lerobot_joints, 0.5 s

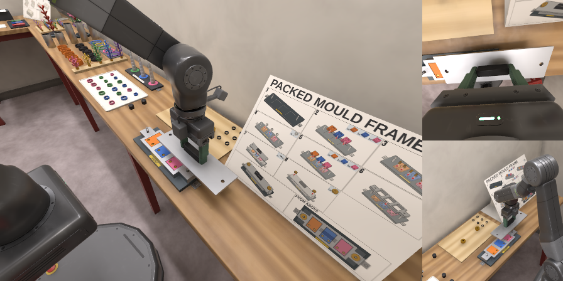R joints 22 34 97 0 49 -14, 439 -227 105, 0 0 -100, -14 -99 0, 70. Torso joints 437. Camera 193 -479 482, 57 44 -69, 63 -78 2
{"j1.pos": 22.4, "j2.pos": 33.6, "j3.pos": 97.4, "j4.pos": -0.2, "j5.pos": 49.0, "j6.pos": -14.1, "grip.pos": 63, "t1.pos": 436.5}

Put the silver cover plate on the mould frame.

{"j1.pos": 8.6, "j2.pos": 29.4, "j3.pos": 105.7, "j4.pos": 0.2, "j5.pos": 44.9, "j6.pos": -0.6, "grip.pos": 54, "t1.pos": 436.7}
